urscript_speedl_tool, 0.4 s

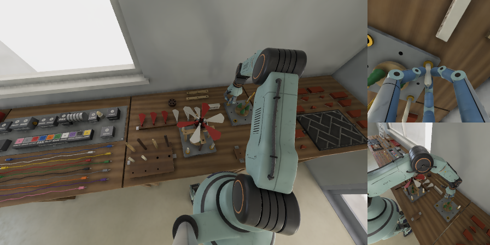R 338 688 597, 1 100 1, -6 -1 100, 11, tips 0 -15 144, 10 7 144, -11 7 143. Base. Camera 754, 0 86 51, 100 0 0

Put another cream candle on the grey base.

speedl(in_tool([0.002, 0.000, -0.105, 0.00, 0.00, 0.00]), a=5)
rq_move(174)
set_thumb([0.000, -0.040, 0.008])
set_index([0.042, 0.022, 0.008])
set_middle([-0.038, 0.020, 0.008])
set_base([0.000, 0.000, 0.000])
